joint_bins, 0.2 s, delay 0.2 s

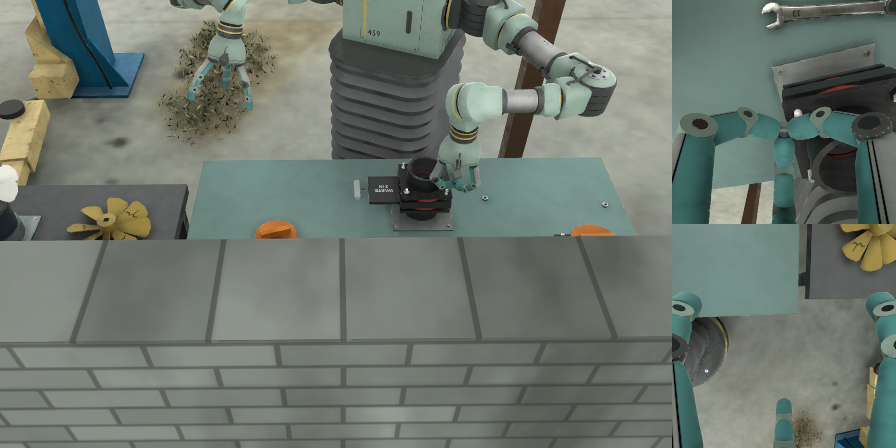R joints 84 65 -66 131 -145 128 -69, 432 -323 1073, 33 -9 -94, -9 -99 6, 142, tips 0 -82 147, 71 41 147, -71 41 147. L joints 85 58 -82 117 -129 115 -29, 433 292 988, 0 0 -100, 66 -75 0, 9, tips 0 13 132, 11 -6 132, -11 -6 132. Torso joints 398. Base. Camera 1504 475 1979, -62 -28 -73, -41 91 -1

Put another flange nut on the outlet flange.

128 128 128 128 128 128 128 255 128 128 128 128 128 128 128 128 128 128 128 127 128 128 129 128 0 128 128 128 128 128 128 128 128 128 128 128 128 128
